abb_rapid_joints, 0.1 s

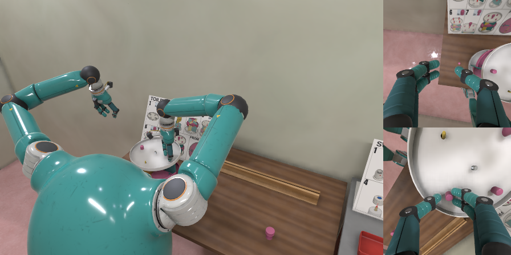R joints 116 37 -96 99 106 -67 45, 422 16 981, 5 6 -100, 80 59 7, 19, tips 0 -20 146, 12 16 146, -12 17 147. L joints 81 86 -49 114 -91 92 -46, 468 325 1097, 33 6 -94, -6 -99 -9, 29, tips 0 23 145, 12 -22 146, -12 -22 147. Torso joints 478. Base. Camera -431 -471 1753, 77 34 -55, 39 -92 -3
T_ROB_R: MoveAbsJ [116.1,37.1,-95.6,99.3,106.3,-67.4,45.0], vmax, fine, tool0;
T_ROB_R: g_MoveTo 19.0;
T_ROB_R: Set_thumb [0.0,-19.7,146.2];
T_ROB_R: Set_index [11.5,15.8,146.4];
T_ROB_R: Set_middle [-11.5,17.1,146.9];
T_ROB_L: MoveAbsJ [81.1,85.7,-48.6,114.1,-91.3,92.1,-46.0], vmax, fine, tool0;
T_ROB_L: g_MoveTo 28.7;
T_ROB_L: Set_thumb [0.0,23.5,145.2];
T_ROB_L: Set_index [11.5,-22.3,146.3];
T_ROB_L: Set_middle [-11.5,-22.5,146.6];
Set_torso [477.8];
Set_base [0.0,0.0,0.0];

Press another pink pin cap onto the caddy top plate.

T_ROB_R: MoveAbsJ [117.1,36.3,-94.4,96.1,109.0,-70.6,42.7], vmax, fine, tool0;
T_ROB_R: g_MoveTo 21.4;
T_ROB_R: Set_thumb [0.0,-20.4,146.1];
T_ROB_R: Set_index [11.5,15.9,146.2];
T_ROB_R: Set_middle [-11.5,16.9,146.8];
T_ROB_L: MoveAbsJ [81.0,85.7,-48.7,114.0,-91.4,92.0,-46.1], vmax, fine, tool0;
T_ROB_L: g_MoveTo 29.0;
T_ROB_L: Set_thumb [0.0,23.7,145.2];
T_ROB_L: Set_index [11.5,-21.8,146.4];
T_ROB_L: Set_middle [-11.5,-22.0,146.0];
